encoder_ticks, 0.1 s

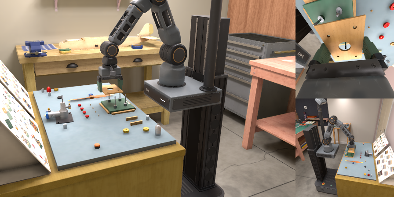R joints -3 16 125 0 38 94, 420 18 115, 0 0 -100, 100 -2 0, 89. Torso joints 532. Base. Camera 852 1285 550, -42 -84 -34, -90 44 2
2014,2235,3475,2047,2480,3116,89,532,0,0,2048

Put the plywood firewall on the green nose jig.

1990,2213,3520,2057,2459,3128,79,532,0,0,2048
